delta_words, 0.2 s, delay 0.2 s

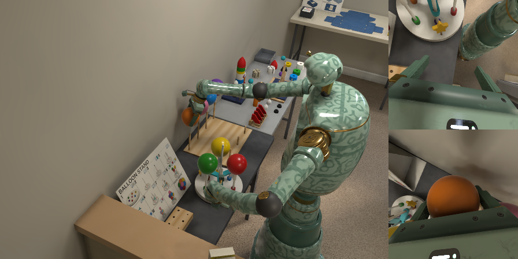R 20 1256 1671, -36 93 -8, -22 -1 97, 96. L 178 1355 1160, 24 87 43, 87 0 -49, 110. Base. Camera 1497, 2 62 78, 100 -4 0

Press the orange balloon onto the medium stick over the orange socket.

R right 2 up 43 near 7 tipaway 0 close 10 L right 0 B500500500
